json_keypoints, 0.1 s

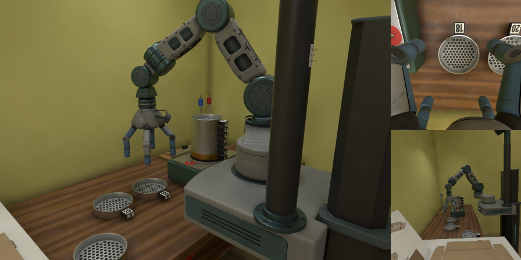R 489 10 153, -1 -1 -100, 70 71 -2, 138, tips 0 -79 158, 78 0 158, 0 78 158, -78 0 158. Base. Camera -235 576 478, 65 -72 -26, -74 -67 0
{"arm": {"points": [490.5, 11.3, 273.0, 433.8, -46.4, 154.3, 544.6, 66.1, 151.8], "thumb": [0.0, -78.5, 157.6], "index": [78.3, 0.0, 157.5], "middle": [0.0, 78.5, 157.5], "ring": [-78.4, 0.0, 158.0]}, "base": [0.0, 0.0, 0.000]}

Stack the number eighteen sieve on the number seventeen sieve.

{"arm": {"points": [491.2, 16.4, 219.0, 435.4, -40.6, 99.4, 546.4, 72.1, 98.5], "thumb": [0.0, -78.7, 157.5], "ring": [-79.1, 0.0, 158.0]}, "base": [0.1, 0.0, 0.000]}
